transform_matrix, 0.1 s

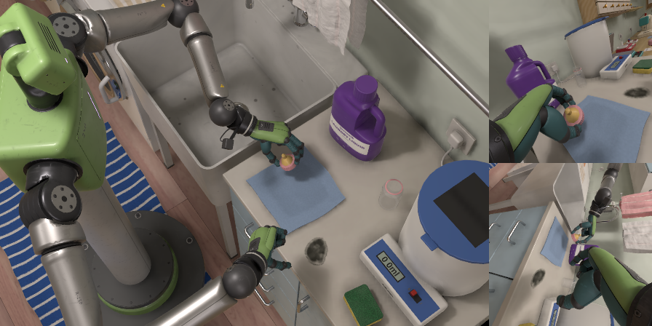R 548 -283 1019, 66 9 -74, -14 99 0, 47, tips 15 4 124, 15 89 126, 7 43 74, -10 40 66, -21 39 60. L 586 -13 954, 34 -36 -87, -92 5 -38, 38, tips 16 -19 124, 24 -72 125, 6 -73 125, -10 -42 56, -22 -42 51. Camera 491 -801 2510, -1 45 -89, 100 -7 -5
right matrix: -0.734 -0.143 0.664 0.548 -0.108 0.990 0.094 -0.283 -0.671 -0.003 -0.742 1.019; gripper: 0.047; thumb: 0.015 0.004 0.124; index: 0.015 0.089 0.126; middle: 0.007 0.043 0.074; ring: -0.010 0.040 0.066; little: -0.021 0.039 0.060
left matrix: -0.187 -0.922 0.339 0.586 -0.930 0.054 -0.363 -0.013 0.317 -0.384 -0.868 0.954; gripper: 0.038; thumb: 0.016 -0.019 0.124; index: 0.024 -0.072 0.125; middle: 0.006 -0.073 0.125; ring: -0.010 -0.042 0.056; little: -0.022 -0.042 0.051

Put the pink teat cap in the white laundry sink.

right matrix: -0.734 -0.143 0.664 0.548 -0.109 0.990 0.093 -0.283 -0.670 -0.004 -0.742 1.019
left matrix: -0.204 -0.893 0.401 0.562 -0.928 0.046 -0.370 0.034 0.312 -0.448 -0.838 0.950; gripper: 0.023; thumb: 0.017 -0.036 0.121; index: 0.023 -0.063 0.123; middle: 0.006 -0.065 0.122; ring: -0.011 -0.042 0.056; little: -0.021 -0.041 0.051
